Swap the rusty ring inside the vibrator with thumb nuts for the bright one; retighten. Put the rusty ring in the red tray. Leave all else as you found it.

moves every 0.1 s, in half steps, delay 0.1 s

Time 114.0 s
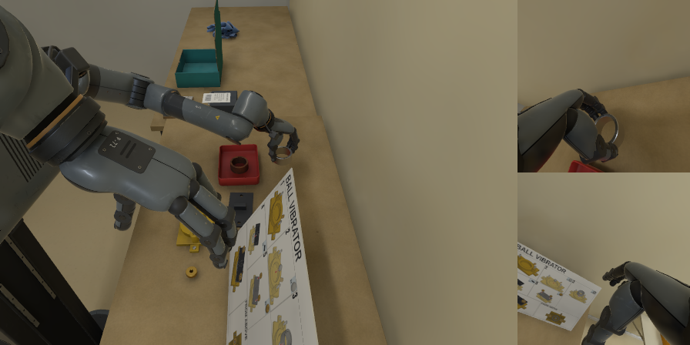C543 R476577312500600501599500487096t517487622i529606623m506607625r482607621e411568245 L508667453501600501420501440051t517487624i527419625m506419624r487458556e406624474

L418500447498526502500e437488527
L423500438498528502500e444490520
L430498429500528500500t504465491r500499500e455492513
L437498422500528500500e467494508
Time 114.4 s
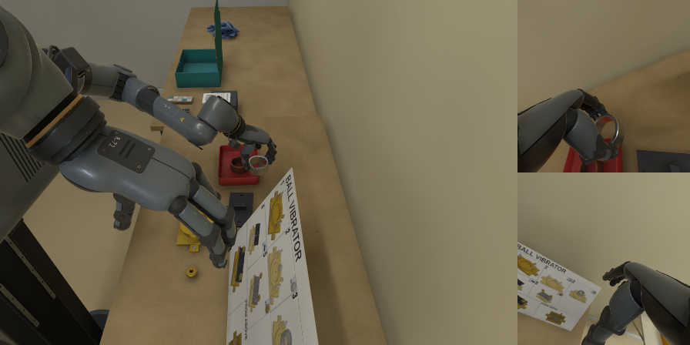C543 R476577312500600501599500487096t517487622i529606623m506607625r482607621e412568245 L494667441501600501410501456051t517487624i527419625m506419624r487458556e394622479

L447500417498528502500e482500502
L454500412498528502500e498506496
L464498407498526500500e511514491
L474498404498526500500
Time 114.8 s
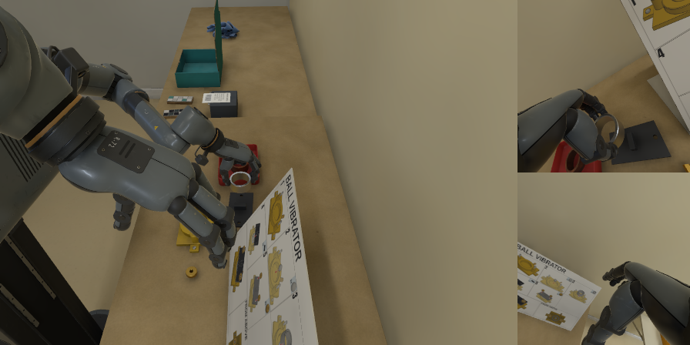C543 R476577312500600500599500487096t517487622i529606623m506607625r482607621e411568245 L483667422501600501403501476051t517487624i527419625m506419624r486457556e392623478

L479498402500526502500
L483498401500526500500
L487498401498526500500
L487498403498524500500
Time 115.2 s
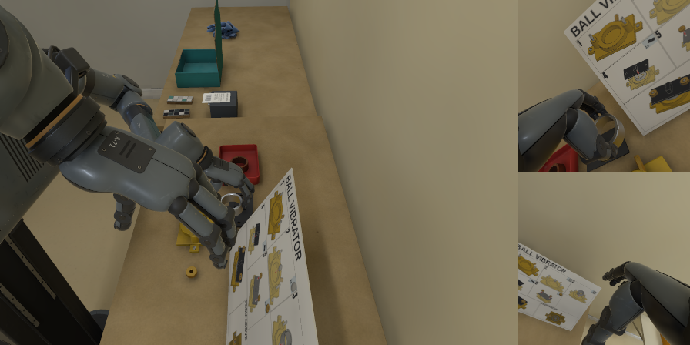C543 R476577312500600500599500487096t517487622i529606623m506607625r482607621e412568245 L479668397500600501400500498051t517487624i527419625m506419624r486457556e401630471

L488498405498524500500
L487498413498522500500e542520461
L489498433498516500500
L493498454500512500500
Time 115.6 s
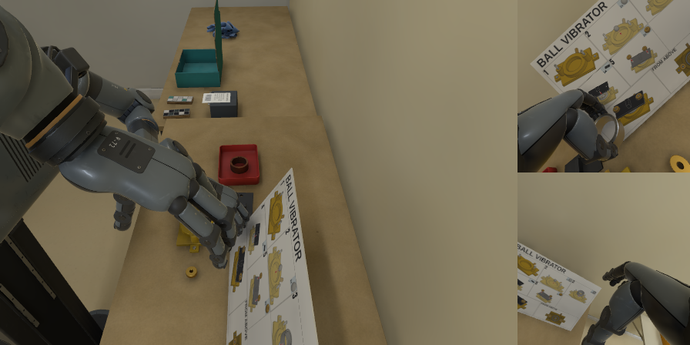C543 R476577311500600500599500487096t517487622i529606623m506607625r482607621e411568245 L477668380500600501401500512051t517487624i527419625m506419624r486457556e409635463

L498498478
L499498494
L498498500498500500500
hold
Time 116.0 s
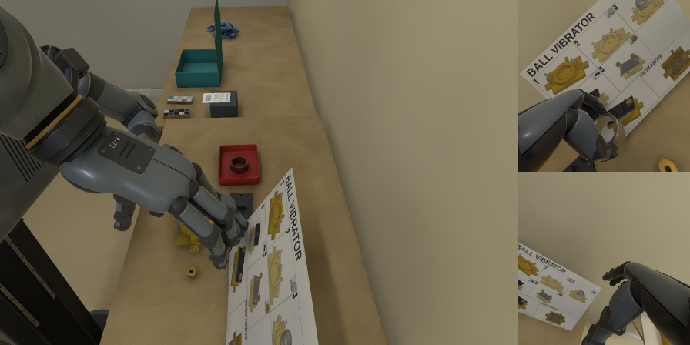C543 R476577312500600500599500487096t517487622i529606623m506607625r482607621e411568245 L476668378500600501401500514051t517487624i527419625m506419624r486457556e411636461

B500500502
B496500511
B489500527
R496498504 L498498504 B482499543
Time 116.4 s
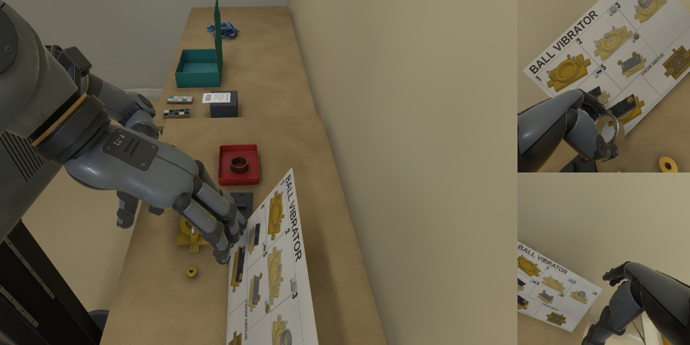C543 R477578316499600501600501491096t517487622i529606623m506607625r482607621e415568248 L474668383500600501400500509051t517487624i527419625m506419624r486457556e404636463

B478499552
R491496509 L493496507 B477499553
R496498502 B478499548
B482500540
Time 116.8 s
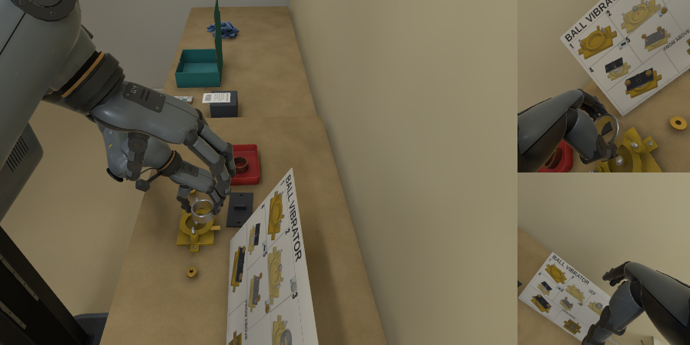C543 R472577340500600500600500509096t517487622i529606623m506607625r482607621e424568260 L458668405500600500400500492051t517487624i527419625m506419624r486457556e376636470

R505502491 B489500525
L506498495 B496500509
R506502495
R504502498 L504500498
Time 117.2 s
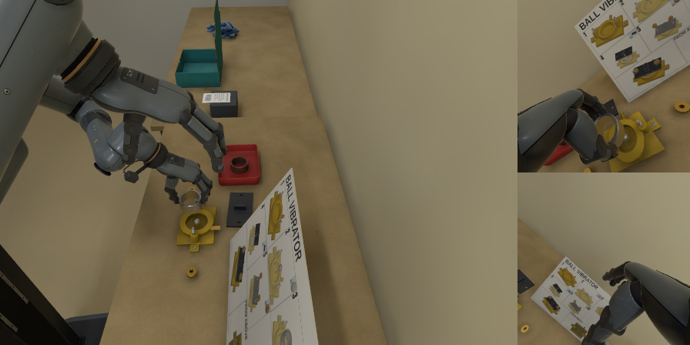C543 R470577343500600500599500513096t517487622i529606623m506607625r482607621e425568262 L454668408500600500401500488051t517487624i527419625m506419624r486457556e369636471

hold
hold
hold
hold
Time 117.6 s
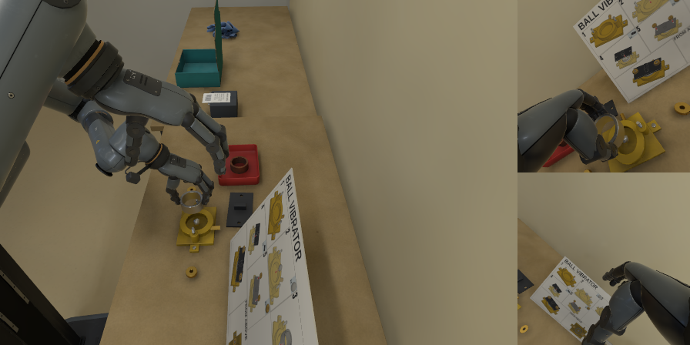C543 R470577343500600500599500513096t517487622i529606623m506607625r482607621e426568262 L453668408500600500401500488051t517487624i527419625m506419624r486457556e369636471

Lt505465491
hold
hold
L500510500
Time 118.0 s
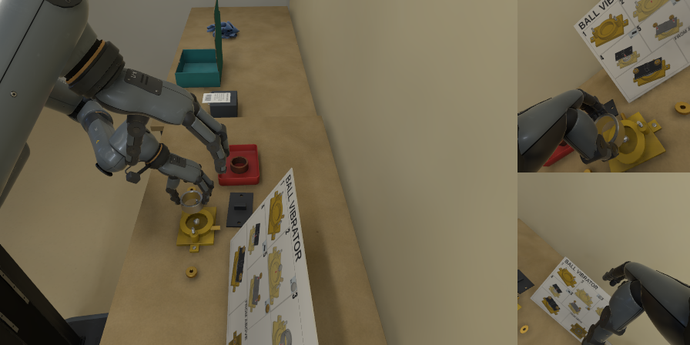C543 R471577344500600500599500513096t517487622i529606623m506607625r482607621e426568263 L454668408500600500401500487051t518487624i527419625m506419624r486457556e368636471

L502526500
L502538498
L504542496
L504536498
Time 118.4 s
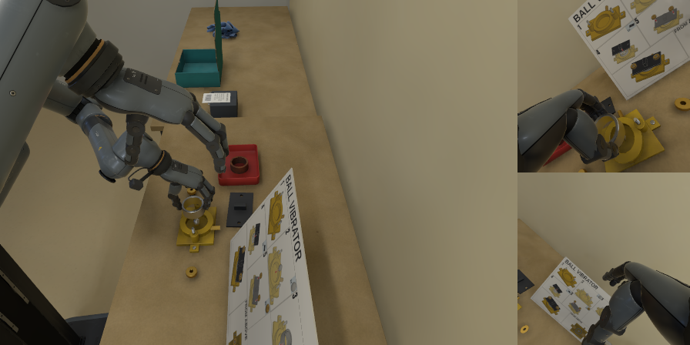C543 R470577344500600500599500513096t517487622i529606623m506607625r482607621e426568263 L454675408500600501401500487051t518487624i527419625m506420624r486457556e367637470

L502526500
L500512500
hold
hold
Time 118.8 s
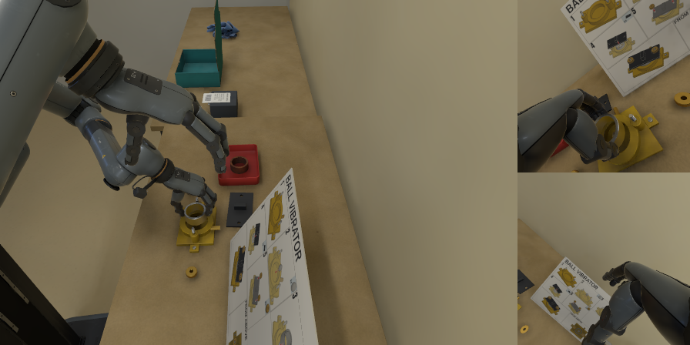C543 R470577344500600500599500513096t517487622i529606623m506607625r482607621e426568263 L454679408500600500401500487051t518487624i527419625m506420624r486457556e366638469

hold
Lt502465491m500518496
L500498498
hold
L500498498
hold
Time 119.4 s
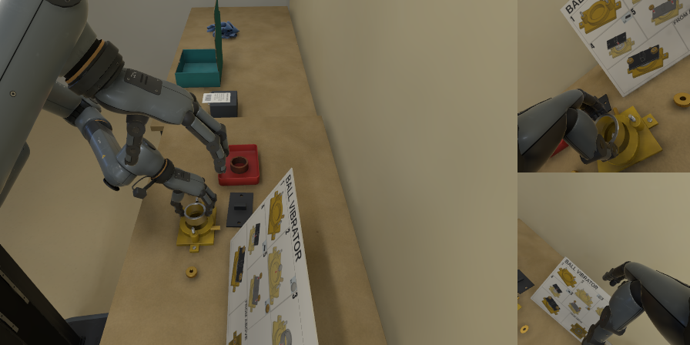C543 R470577344500600500599500513096t517487622i529606623m506607625r482607621e426568263 L455679408500600500401500487051t517487624i527419625m506419625r486457556e366638469

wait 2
L498500500
L498506500
L496508500
L498508500
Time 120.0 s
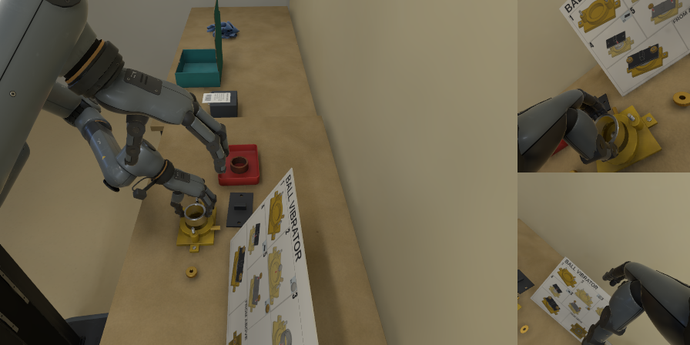C543 R470577344500600500599500513096t517487622i529606623m506607625r482607621e426568263 L454680408500600500401500487051t517487624i527419625m506419625r486457556e366638469

L498510500
L500510500
L500510500
L500510500
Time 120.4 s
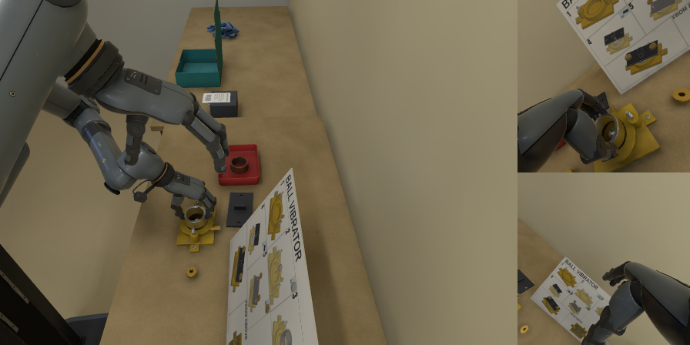C543 R470577344500600500599500513096t517487622i529606623m506607625r482607621e426568263 L454683408500600501401500487051t517487624i527419625m506419625r486457556e365639468

L498510500
L498510500
L500510500
L500508498
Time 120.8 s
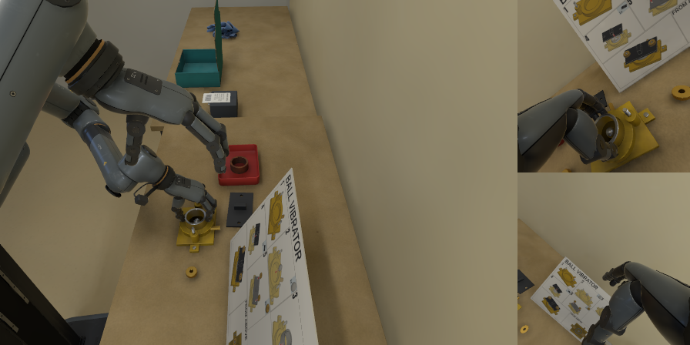C543 R470577344500600500599500513096t517487622i529606623m506607625r482607621e426568263 L454686408500600500401500487051t517487624i527419625m506419625r486457556e365639468

L500504498
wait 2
L500502500t501482497i499509499m500509498
Lt500501500i500501500m500501500
Li500499500m500499500
L498500500t500501500i500498500m500498500
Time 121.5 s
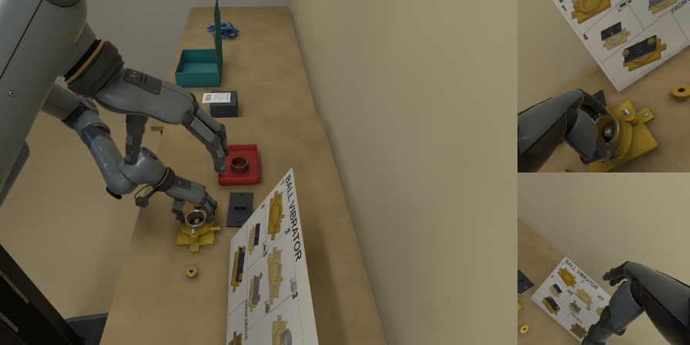C543 R470577344500600500599500513096t517487622i529606623m506607625r482607621e426568263 L454686408500600501401500487054t517489624i527418625m506419625r486457556e365639468

L498500500t500501500i500498500m500497500
Lt500502500i500497500m500497500
Lt500509500i501492500m500492500r500501504
L500498500t500509500i501491500m500489500r500501505
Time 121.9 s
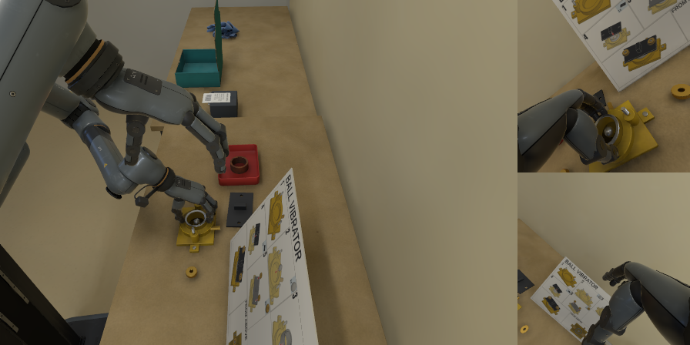C543 R470577344500600500599500513096t517487622i529606623m506607625r482607621e426568263 L454686408500600500401500487061t517492624i527414625m506415625r486458557e365639468

L500484500t500506500i500495500m500489500r500501505
L500466502t500496500i500504500m500502500r500502507e509490509
L500456502t500489500i499511500m500511500e511488511
L502454502500504500500t500489500i499512500e511488513
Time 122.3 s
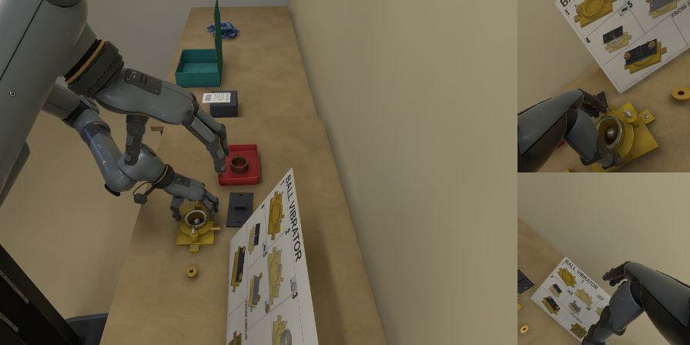C543 R470577344500600500599500513096t517487622i529606623m506607625r482607621e426568263 L454681408500600500401500487069t517495624i527411625m506408625r487460564e366638469

L515460508500524500500t500490500i499512500m500512500
L530470515500546500500t500490500i499511500m500512500
L541484522500562500500t500491500i500505500m500511500
L545498525500574502500t500497500i500505500m500506500
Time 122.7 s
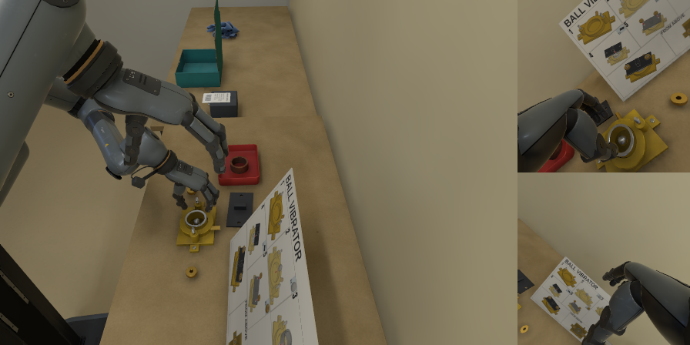C543 R470577343500600501599500513096t517487622i529606623m506607625r482607621e426568263 L458673410500600501401500512041t517482624i526426625m506424625r487460566e370629477

L547502525500578500500t500497500i500502500m500503500
L549502527498578500500t500498499i500503499m500503499
L549502527498578500500t501487497i499507499m500507498r500499498
L551500529498578500500t500497500i500501500m500501500r500499500
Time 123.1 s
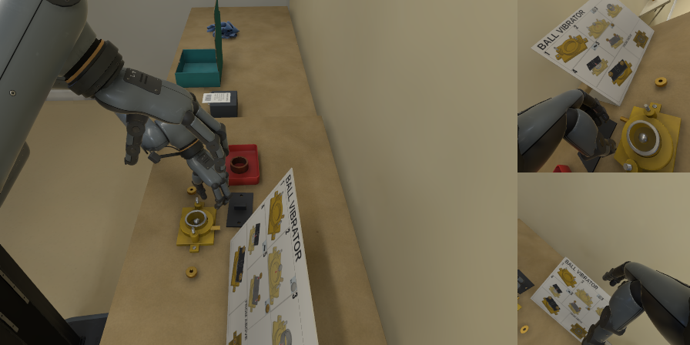C543 R470577344500600500599500513096t517487622i529606623m506607625r482607621e426568263 L470674417500600501428499570029t517476623i526430624m506431624r487460566e381613484

L551500529498578500500t499501501i500498501m500498501r500500501
L551500527498578500500m500496501
L547504523498572500500i500498500
L540510518498564500500
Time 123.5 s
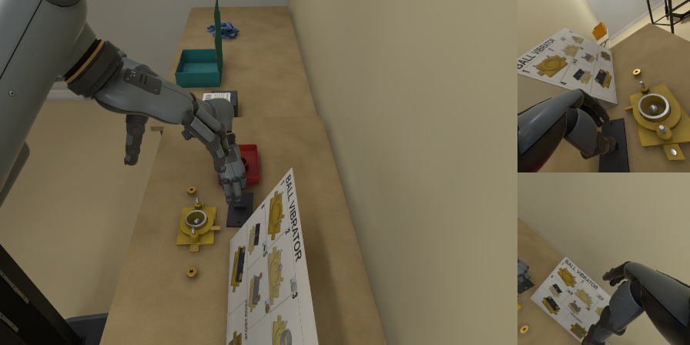C543 R470577344500600500599500513096t517487622i529606623m506607625r482607621e426568263 L480673422500600500471500596031t517477624i526429625m506429625r487460567e398609477

L523520510500540500500
L508526503
L500520502
L498506502500500498500
